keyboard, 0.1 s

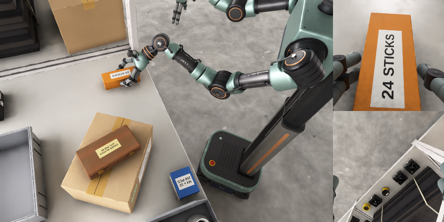R 122 796 1189, 0 100 0, -40 0 -92, 126, tips 0 -75 146, 12 74 147, -12 74 147. L -157 798 706, -72 63 -29, -37 0 93, 71, tips 0 46 145, 12 -43 147, -12 -42 147. Camera 1958, 4 83 55, 100 -5 0

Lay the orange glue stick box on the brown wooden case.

L> x9 thumb 0 -1 0 index 0 1 0 middle 0 1 0
